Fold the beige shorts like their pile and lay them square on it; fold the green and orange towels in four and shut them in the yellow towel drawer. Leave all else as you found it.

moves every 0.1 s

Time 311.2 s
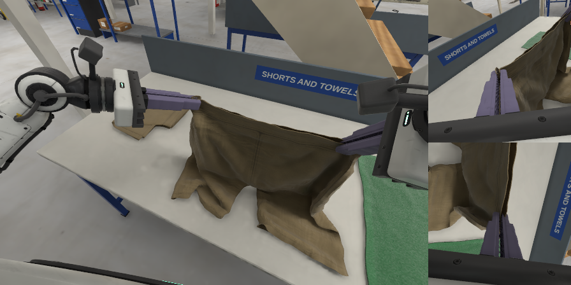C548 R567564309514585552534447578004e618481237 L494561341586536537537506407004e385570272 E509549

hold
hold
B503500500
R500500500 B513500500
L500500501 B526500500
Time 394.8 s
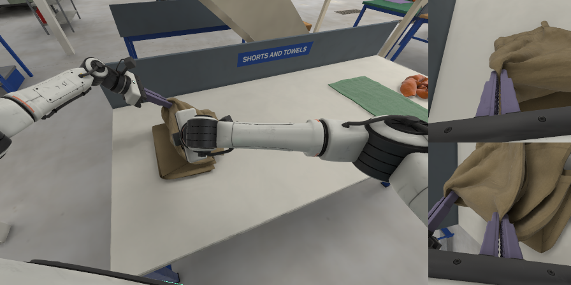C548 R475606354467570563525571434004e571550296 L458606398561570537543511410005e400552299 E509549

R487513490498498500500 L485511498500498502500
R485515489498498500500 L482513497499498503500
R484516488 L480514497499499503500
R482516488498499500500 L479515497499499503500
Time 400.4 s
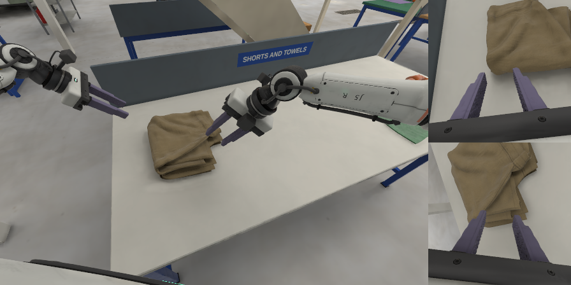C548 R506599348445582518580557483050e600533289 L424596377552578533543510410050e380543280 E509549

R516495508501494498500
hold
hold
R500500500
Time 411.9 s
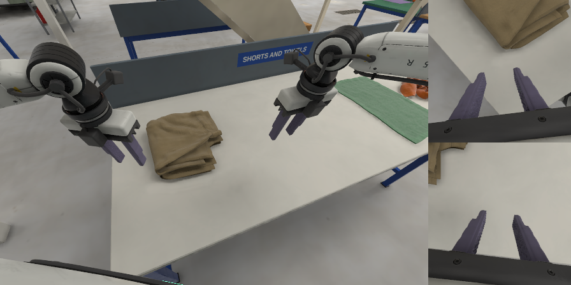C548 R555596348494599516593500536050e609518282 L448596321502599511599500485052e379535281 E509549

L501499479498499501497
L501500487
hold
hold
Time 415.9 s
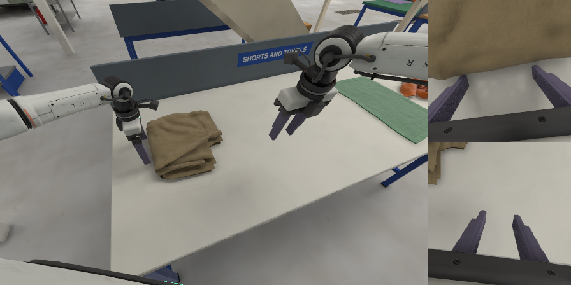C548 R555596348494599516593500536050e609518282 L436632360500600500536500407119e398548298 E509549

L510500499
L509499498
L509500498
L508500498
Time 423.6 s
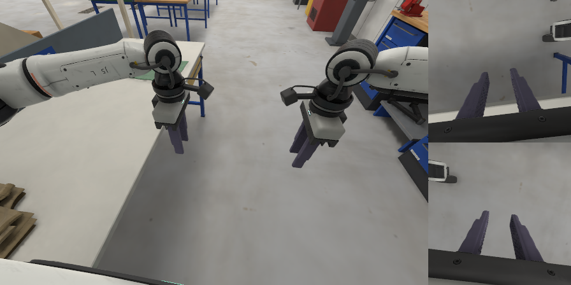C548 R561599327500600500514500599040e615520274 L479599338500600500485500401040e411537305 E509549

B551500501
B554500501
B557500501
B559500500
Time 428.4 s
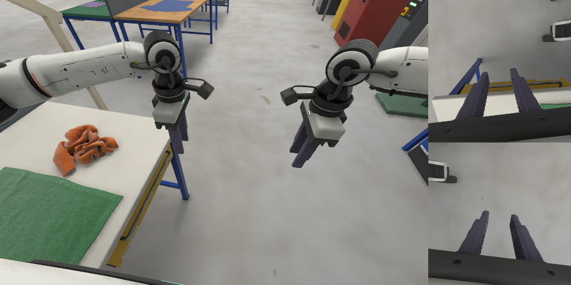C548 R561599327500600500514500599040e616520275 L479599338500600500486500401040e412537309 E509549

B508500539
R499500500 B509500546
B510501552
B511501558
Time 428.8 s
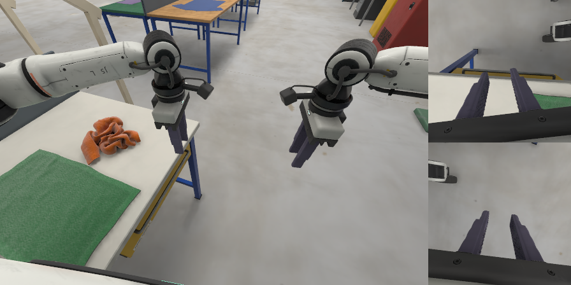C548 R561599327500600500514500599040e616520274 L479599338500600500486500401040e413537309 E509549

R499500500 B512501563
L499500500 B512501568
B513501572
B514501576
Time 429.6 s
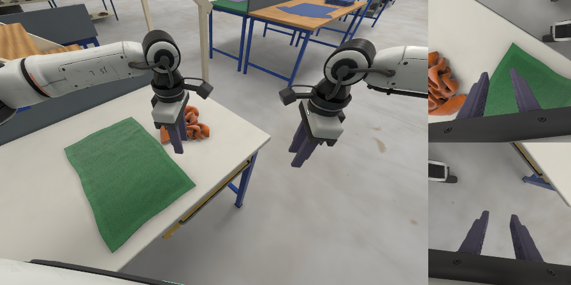C548 R560599327500600499513501599040e616520273 L479599338500600500486500401040e413537310 E509549

B516501583
B516501583
B515501582
B515501580
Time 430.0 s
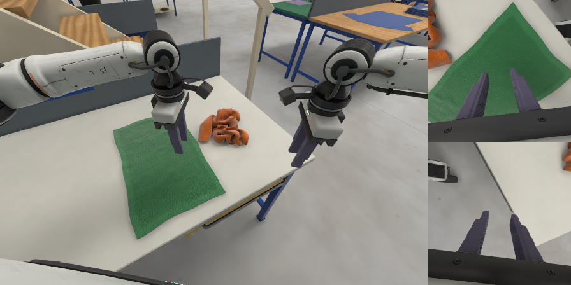C548 R560599327500600499513501599040e616520273 L479599338500600500486500401040e413537309 E509549

B514501577
B514501574
B513501570
B512501566
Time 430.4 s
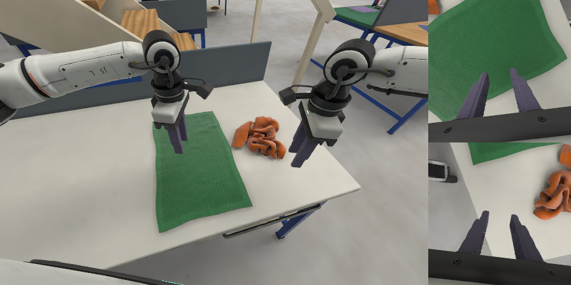C549 R560599327500600499514501599040e616520273 L479599338500600500486500401040e413537309 E509549

B511501561
R501500499 B511501555
B510500549
R501500500 B508500544
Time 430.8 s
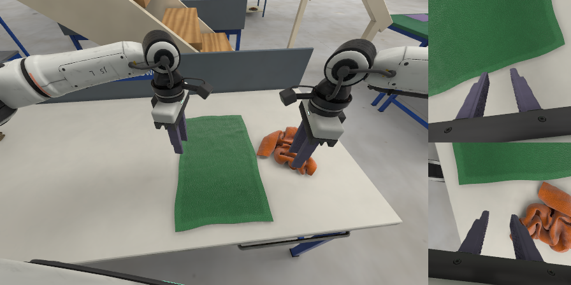C549 R561599327500600499514501599040e616520274 L479599338500600500486500401040e412537309 E509549

L501500500 B507500537
B506500530
B504500522
R501500500500501500500 B502500515
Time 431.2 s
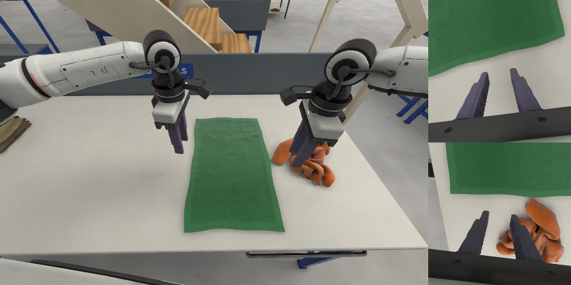C549 R561599327500600499514501599040e615520276 L479599338500600500486500401040e411537308 E509549

R501500499 L501500500 B501500508
L501500500
hold
hold
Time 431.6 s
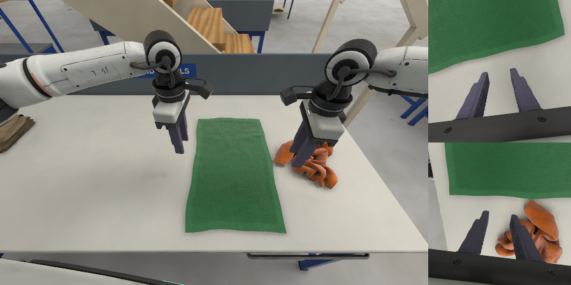C548 R561599327501600499515500599040e615520277 L479599338500600500486500401040e411537308 E509549

hold
R497507511500499500500 L503508506500499500500
R494514522500497500500 L507517512500497500500
R492521529500496500500 L508524515500496500500
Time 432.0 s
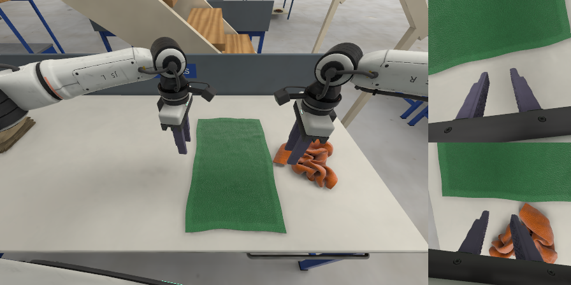C548 R559603333501600499512501599040e612522280 L481604342500600500489500401040e413538309 E509549

R491525530500496500497 L509527516500496500497
R491530530500495500500 L509531515500495500500
R492535530501494500496 L509535515501494500496
R494538525501494500500 L508538513501494500500
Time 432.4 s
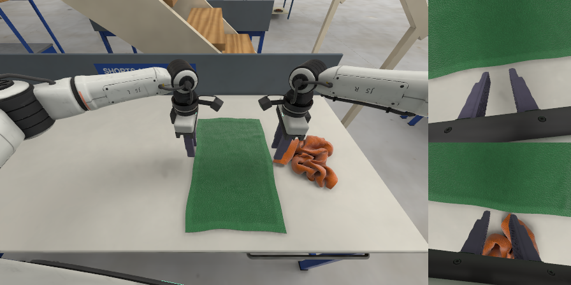C548 R555617346501600499504501600036e601530288 L485618348499600499497499400036e420544311 E509549

R497539519501495500500 L506538510501495499500
R499537513501496500500 L504536506501497499500
R500535508 L503532503501498500500
R500531505 L502528502
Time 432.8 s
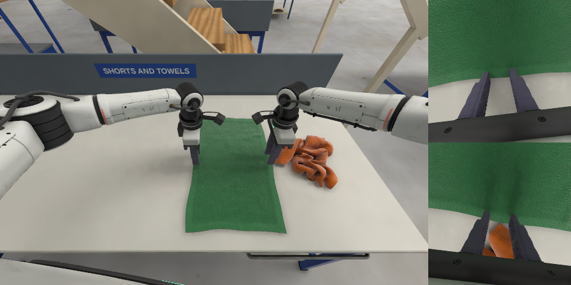C548 R555632351501600499499501600036e594540292 L487633351500600500502500400036e425552311 E509549

R501526502 L501523501
R500515501 L500513500
hold
L500503500
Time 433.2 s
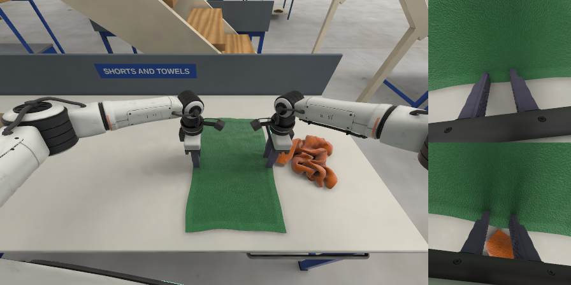C548 R555637351501600500499500600036e592544292 L487638351500600501502501400036e426554311 E509549

R501502500
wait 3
R501503500
hold
hold
R501503500500500500495 L500503500499500500495
hold
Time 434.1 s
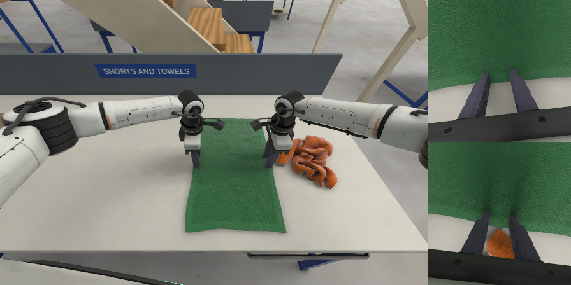C548 R555638351500600500499500600036e593544292 L487637351500600500502500400036e426554311 E509549

L500503500500500500500
hold
hold
hold
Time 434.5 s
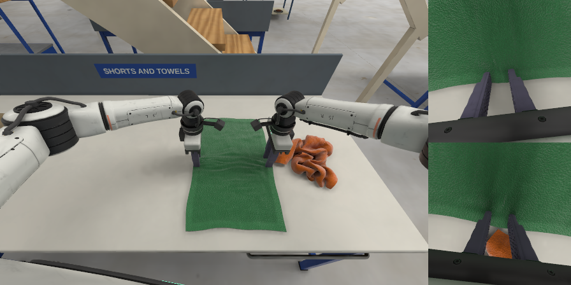C548 R555637351500600500499500600031e593544292 L487637351500600500502500400032e426555311 E509549

R500503499499500500496 L500503500500500500495
hold
R500503499500500500494 L499503499499500500495
hold
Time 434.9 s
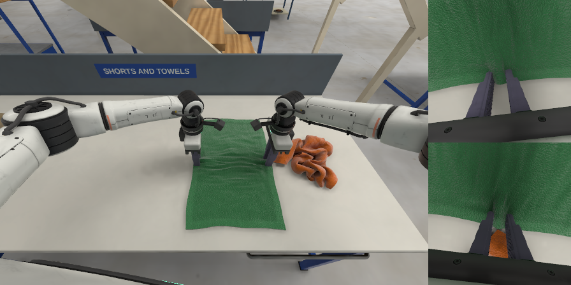C548 R555637351500600500499500600022e593544292 L487637351500600500502500400022e426555311 E509549

R501503500499500500496 L499503500500500500496
hold
R501503499500500500495 L499503500500500501495
hold
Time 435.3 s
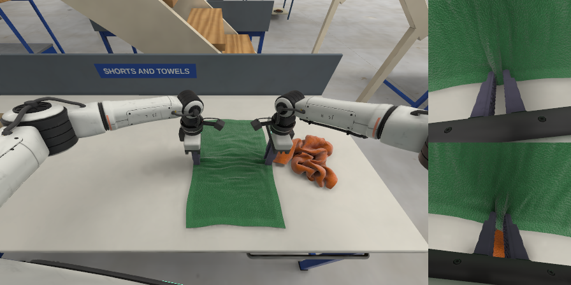C548 R555637351500600500499500600014e593544292 L487637351500600501502501400014e426554311 E509549

R501504499499500499493 L500503500499500500493
R501504500499500499493 L499503500499500500493
L499503500500500500500
R501503500
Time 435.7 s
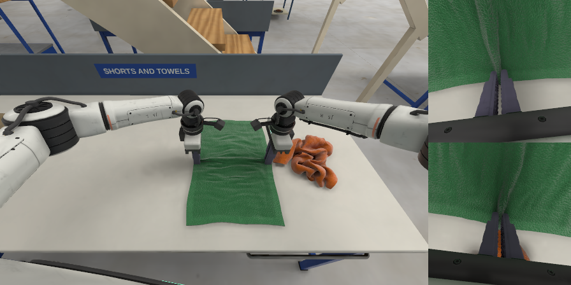C548 R555637351501600500499500600006e592544292 L487637351500600500502500400006e426554311 E509549

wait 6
R501504500
hold
hold
R501503500
hold
hold
hold
hold
R501504500
hold
hold
R501503500
hold
hold
hold
R501504500
hold
hold
R501503500
hold
hold
hold
R501504500
hold
hold
R501503500
hold
hold
hold
R501504500
hold
hold
hold
R501503500
hold
hold
hold
hold
R501504500
hold
hold
hold
R501503500
hold
hold
R500495500 L499495500
R500486500 L500486500
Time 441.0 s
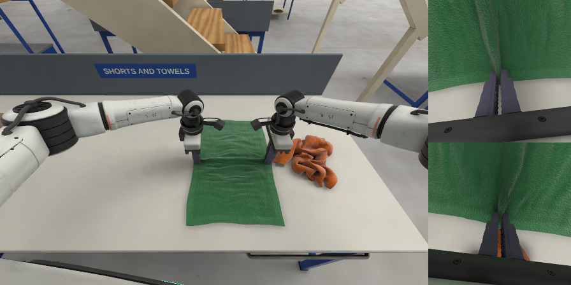C548 R555637351501600499499501600006e592543292 L487637351500600500502500400006e425554310 E509549

R500479501 L500479500
R500477500 L500477499
R499477500500501500500 L500478500
R499477500 L500478500499501500500
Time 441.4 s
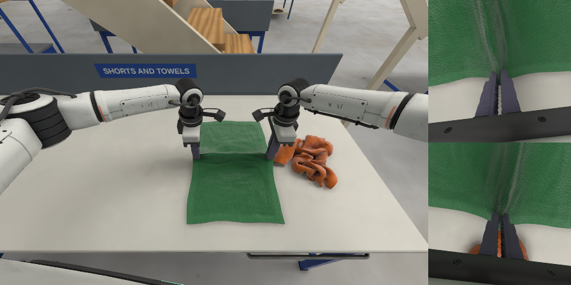C548 R555627351501600500499500600006e594538292 L487628351500600500502500400006e424550311 E509549

R500477500500500501500 L500476500
R500476500 L500475500
R500474499500500500500 L500474499
R499472499 L500473498
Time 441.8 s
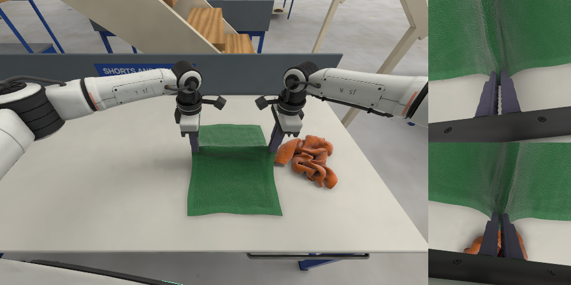C548 R555617351500600500499500600006e597533291 L487617351500600500501500400006e423545311 E509549

R499470499 L500470499
R499470499 L500469498
R500468499 L499468498
R500467498 L499467498
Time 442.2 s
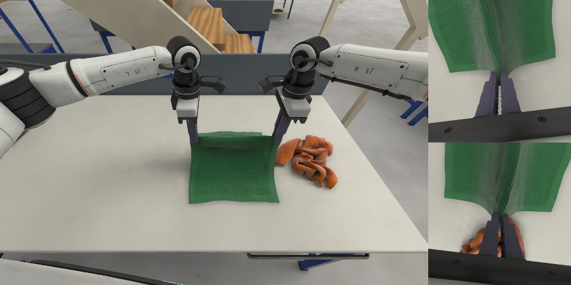C548 R554603351500600500500500600006e598526290 L487603350500600500501500400006e422539312 E509549

R499467497 L499467498
R498467496500501500500 L499467498
R497466493500504500500 L497466499500504501500
R496466489500507500500 L495466500499508501500
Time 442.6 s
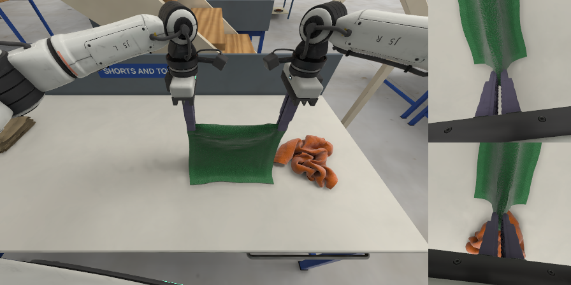C548 R554588349500600500502500600006e599519288 L486588349500600500498500400006e422532312 E509549

R493465482500510500500e505479492 L494465501499510500500
R490466475499511500500e506477490 L492466501500511500500e497478497
R487471470499512500500 L491470502500512500500e496476496
R484477469500513500500 L491477503500512500500e497484497
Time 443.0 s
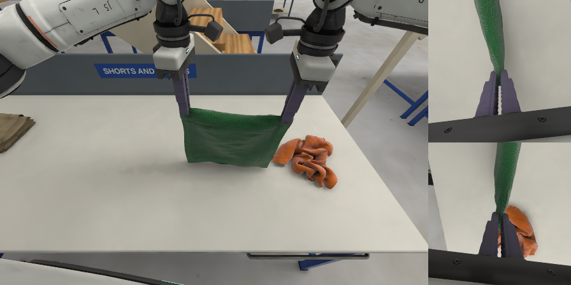C548 R550574339500600500518500598006e601511284 L483574350500600499482499402006e421523311 E509549

R482487470500514500500 L492487504500514501500e498493498
R480495471499516500500 L492495506501516502500e498495498
R477498470499518500500 L493499507501517502500e499492498
R474498469499518500500 L493498507501518502500e498490497
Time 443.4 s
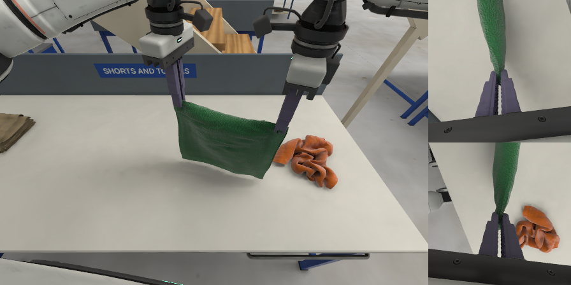C548 R541570325500600500541499591006e602506282 L479570352498600500460500408006e420520310 E509549

R472498468499518500500 L493498507502518502500e498493498
R470499469500518501500 L493499508502518502500
R469499470500518501500 L494500507501517502500
R468499472499517500500 L494500506501517501500
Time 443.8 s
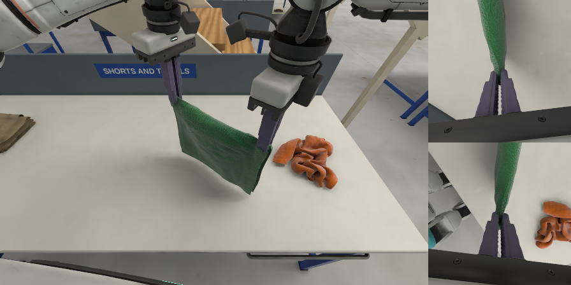C548 R528570312500600501564499577006e597501282 L477570355496600504437500422006e420518310 E509549

R468500475499517500500 L495499505501517501500
R468500479500517501500 L495499504501516502500
R469500482499516502500 L497500502501515502500
R469500486499515502500 L498500501502515501500
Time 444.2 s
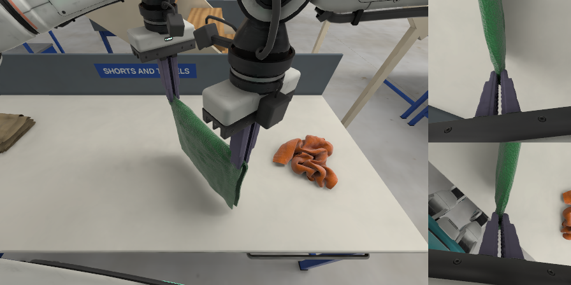C548 R515570302500600500581500559006e588496284 L475570357495600506420499440006e419518309 E509549

R469500488499514503500e479492502 L498501500502514500500
R469500488499513505500e482493501 L498501499501514500500
R471501489498513505500 L498501499501513501500
R473501490498513505500 L499501500501512501500
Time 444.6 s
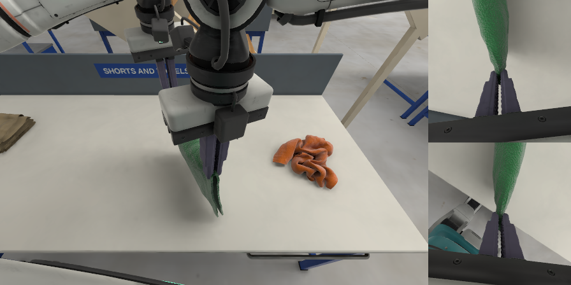C548 R503570297495600499590505544006e579493285 L474570357496599509410500456006e416519309 E509549

R473501491499512504500 L499501500500511500500
R474501491499511504500 L499501499500511500500
R475502491499510504500 L498501499501511500500
R476502492499510504500 L499502499501510500500
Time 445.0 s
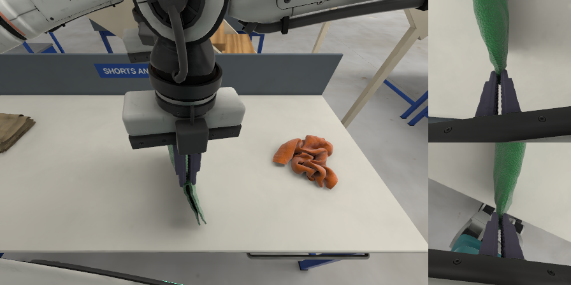C548 R490571293488599498596512525006e572492285 L473570356497599511403500474006e414520308 E509549

R477502493499510504500 L499502499501510500500
R478502494499509504500 L499502499501510500500
R479501495499509503500 L499501499501509500500
R479501495499508503500 L500502499500508500500
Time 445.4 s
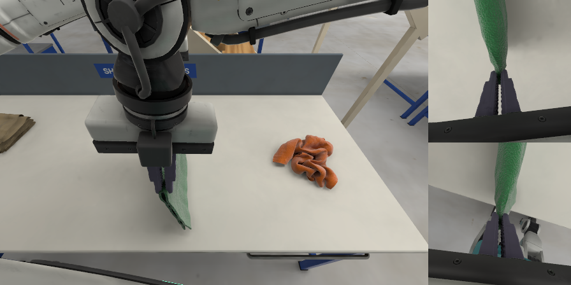C548 R480571290483599499598517511006e565491285 L473571356499599513401500489006e412520307 E509549

R480502495499508503500 L500502498500508500500
R481502495500508503500 L500502498501508500500
R488501497500505502500
hold
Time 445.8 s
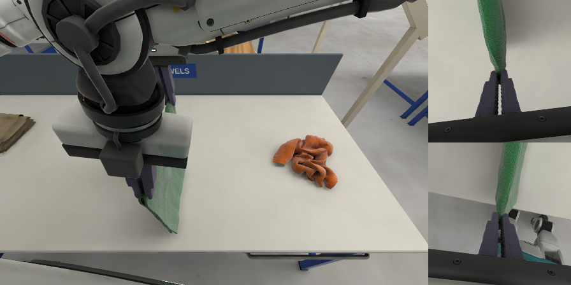C548 R473572288480598500598520500006e560490285 L473572355500599514400500499006e411521307 E509549

hold
hold
hold
hold
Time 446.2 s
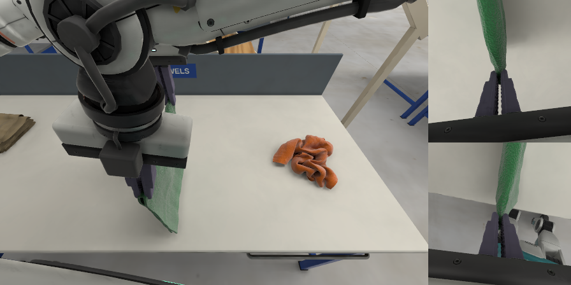C548 R473572288479598500598521500006e560490285 L473572355500599514400500499006e411521307 E509549

hold
hold
hold
hold
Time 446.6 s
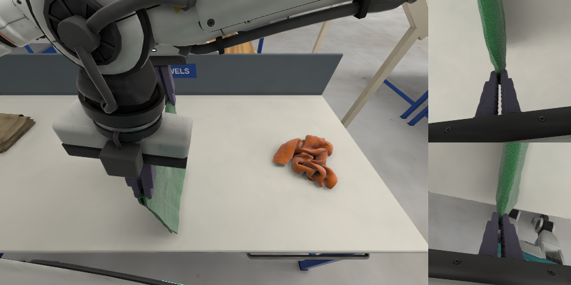C548 R473572288479598500598521500006e560490285 L473572355500599514400500499006e411521307 E509549

hold
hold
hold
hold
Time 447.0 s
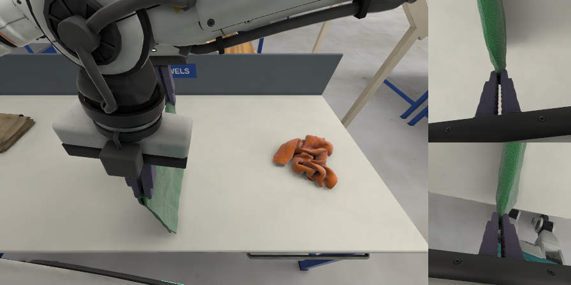C548 R473572288479598500598521500006e560490285 L473572355500599514400500499006e411521307 E509549

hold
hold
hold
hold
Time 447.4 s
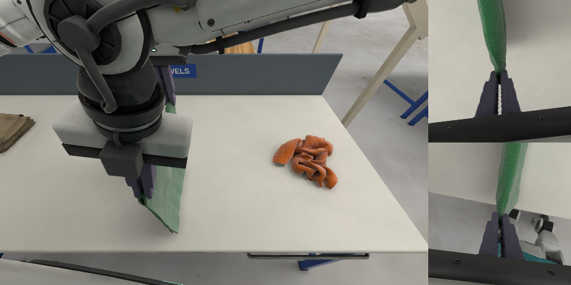C548 R473572288479598500598521500006e560490285 L473572355500599514400500499006e411521307 E509549

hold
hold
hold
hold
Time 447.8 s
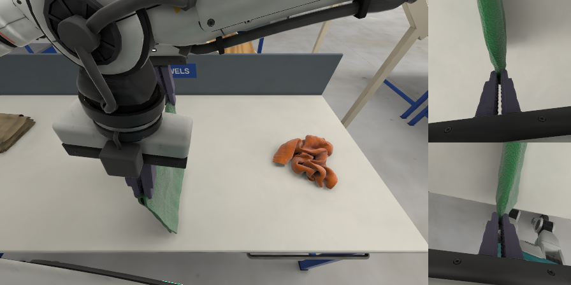C548 R473572288479598500598521501006e560490285 L473572355500599514400500499006e411521307 E509549

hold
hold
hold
R501509500500500499500 L500509500
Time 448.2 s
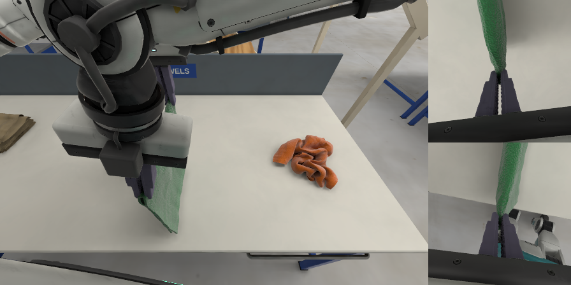C548 R473572288479598500598521500006e560490285 L473572355500599514400500499006e411521307 E509549

R502519500500500498500 L501519500
R502523500500500497500 L502523500
R504521500500500497500 L504521500
R509520500500500497500 L509520500500501500500
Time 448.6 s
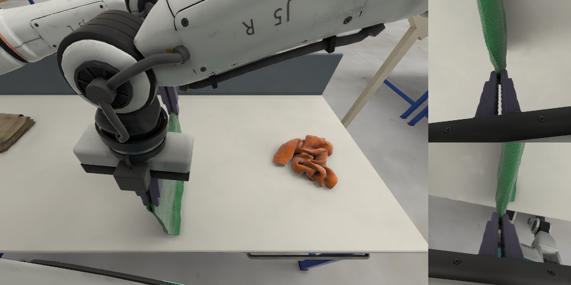C548 R475582288484599500599516501006e558493286 L474582355500599514400500499006e411525307 E509549

R514520499500500497500 L514521500
R521521500500501497500 L521521500
R527522500500501497500 L527521500
R531523500500500496500 L531522500
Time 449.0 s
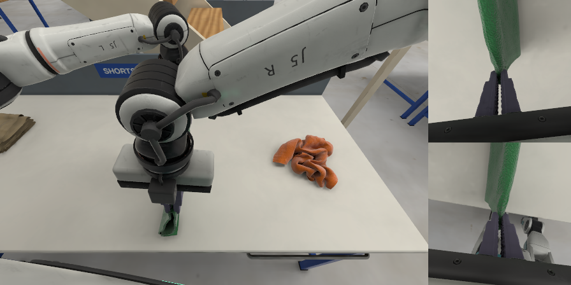C548 R484591288488599500599512500006e560494287 L484591355500599513400500499006e417529310 E509549

R532524500500500496500 L532525500
R531525500500500496500 L531527500501500500500
R531527500500500496500 L531527500502500500500
R532528500500500496500e508504502 L531527500
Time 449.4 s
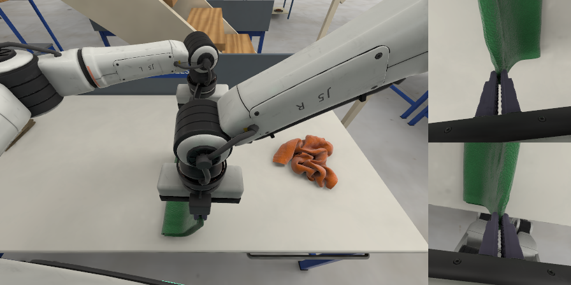C548 R498603288494600500600506500006e566497289 L498603355499599515400499499006e429534314 E509549

R532529499500500496500e507504502 L531529500502500499500
R531528500500500496500e506505502 L531528500
R531527500500500496500e508508503 L531528500502500500500
R530526500e510509503 L530527500502500500500
